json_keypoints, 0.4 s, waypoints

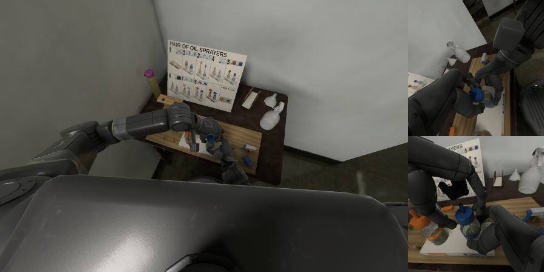R 308 -17 811, 37 64 -67, 87 -49 0, 39, tips 15 18 125, 24 72 126, 7 72 126, -11 43 56, -22 42 51. L 307 -11 878, -1 -1 -100, -35 94 -1, 41, tips 15 -19 124, 24 -74 125, 6 -75 125, -10 -40 66, -21 -39 60. Base. Head 4 64. Camera 55 5 1427, 44 3 -90, 6 -100 0
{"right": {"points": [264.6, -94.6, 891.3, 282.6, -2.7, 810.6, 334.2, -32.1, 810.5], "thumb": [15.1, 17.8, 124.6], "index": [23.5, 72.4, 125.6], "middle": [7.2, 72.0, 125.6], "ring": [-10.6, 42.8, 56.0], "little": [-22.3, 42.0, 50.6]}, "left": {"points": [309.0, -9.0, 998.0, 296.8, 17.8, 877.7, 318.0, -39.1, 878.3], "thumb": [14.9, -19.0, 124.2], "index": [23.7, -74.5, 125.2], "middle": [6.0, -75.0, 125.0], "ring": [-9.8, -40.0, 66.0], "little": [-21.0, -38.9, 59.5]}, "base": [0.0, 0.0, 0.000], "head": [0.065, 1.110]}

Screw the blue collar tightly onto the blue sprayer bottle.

{"right": {"points": [264.2, -94.6, 891.1, 288.6, -6.2, 810.6, 327.5, -28.3, 810.5], "thumb": [19.3, 61.1, 108.5], "index": [20.9, 49.1, 118.6], "middle": [5.8, 49.8, 116.5], "ring": [-10.8, 43.0, 56.0], "little": [-21.8, 42.1, 50.5]}, "left": {"points": [308.2, -9.7, 999.2, 286.0, -2.6, 879.0, 330.6, -20.1, 879.3], "thumb": [16.2, -31.7, 121.9], "index": [22.7, -68.7, 124.0], "middle": [6.0, -69.2, 123.8], "ring": [-9.8, -40.0, 63.9], "little": [-21.0, -38.9, 58.4]}, "base": [0.0, 0.1, 0.000]}
